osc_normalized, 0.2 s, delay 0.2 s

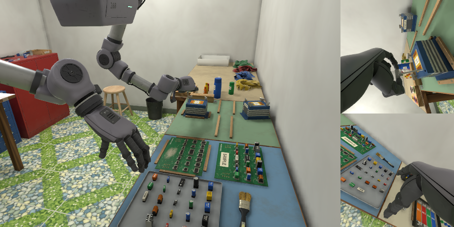R 219 -351 1000, 0 0 -100, 100 0 0, 96, tips 15 -12 123, 26 105 124, 5 106 125, -16 106 122, -40 102 103. L 230 419 933, -19 84 -51, -93 -32 -19, 14, tips 17 -26 109, 23 -66 110, 5 -44 65, -12 -42 58, -28 -39 53. Base. Camera 456 -765 1316, -25 88 -40, 97 26 -2

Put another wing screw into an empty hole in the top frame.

[0.000, 0.000, 0.000, 0.000, 0.000, 0.000, -1.00, 0.000, 0.000, 0.000, 0.000, 0.000, 0.000, 0.000, 0.000, 0.000, 0.000, 0.000, 0.000, 0.000, 0.000, 0.000, 0.003, 0.000, -0.009, 0.036, 0.045, -0.005, 1.00, 0.000, 0.000, 0.000, 0.000, 0.000, 0.000, 0.000, 0.000, 0.000, 0.000, 0.000, 0.000, 0.000, 0.000, 0.000, 0.000, 0.000, 0.000]
